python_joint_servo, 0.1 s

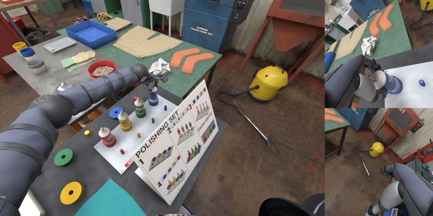R joints 109 115 -69 122 -102 99 -143, 291 -559 1262, 0 0 -100, 79 -61 0, 96, tips 15 -12 123, 21 106 124, 4 106 125, -13 107 122, -28 104 102. L joints 72 10 -85 61 51 -52 40, 685 -10 960, 0 0 -100, -94 35 0, 38, tips 15 -19 124, 24 -72 125, 7 -71 125, -10 -43 56, -22 -42 51. Torso joints 801. Base. Head -6 51. Camera 126 -8 1506, 62 -6 -78, -10 -99 0
right.servo_j([1.911, 2.004, -1.210, 2.127, -1.784, 1.725, -2.495])
right.gripper.move(0.096)
right.move_thumb(0.015, -0.012, 0.123)
right.move_index(0.021, 0.106, 0.124)
right.move_middle(0.004, 0.106, 0.125)
right.move_ring(-0.013, 0.107, 0.122)
right.move_little(-0.028, 0.104, 0.102)
left.servo_j([1.254, 0.181, -1.485, 1.060, 0.883, -0.907, 0.690])
left.gripper.move(0.038)
left.move_thumb(0.015, -0.019, 0.124)
left.move_index(0.024, -0.072, 0.125)
left.move_middle(0.007, -0.071, 0.125)
left.move_ring(-0.010, -0.043, 0.056)
left.move_little(-0.022, -0.042, 0.051)
torso.move(0.801)
base.move(0.000, 0.000, 0.000)
head.move(-0.100, 0.898)

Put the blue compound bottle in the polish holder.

right.servo_j([1.911, 2.005, -1.210, 2.127, -1.784, 1.725, -2.495])
left.servo_j([1.246, 0.178, -1.486, 1.052, 0.877, -0.898, 0.691])
left.gripper.move(0.023)
left.move_thumb(0.017, -0.041, 0.119)
left.move_index(0.022, -0.061, 0.123)
left.move_middle(0.006, -0.061, 0.122)
left.move_little(-0.021, -0.041, 0.051)
